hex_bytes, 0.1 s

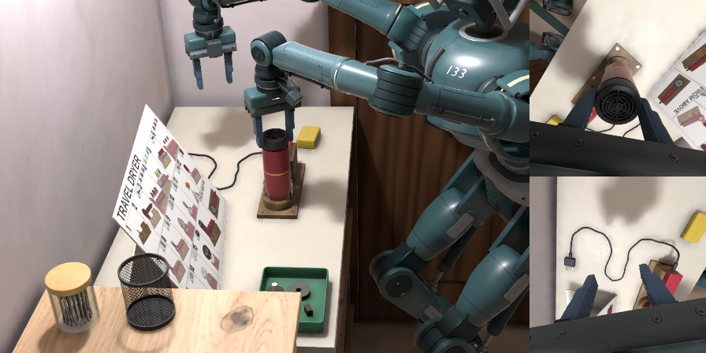R -176 856 1795, 0 100 1, 95 0 32, 60. L -39 897 1578, -1 100 1, -94 -1 -34, 57. Base. Camera 1077, -4 53 85, 100 7 0

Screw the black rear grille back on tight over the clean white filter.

8057FC80080080080073B800800800801804AC28F9800800800
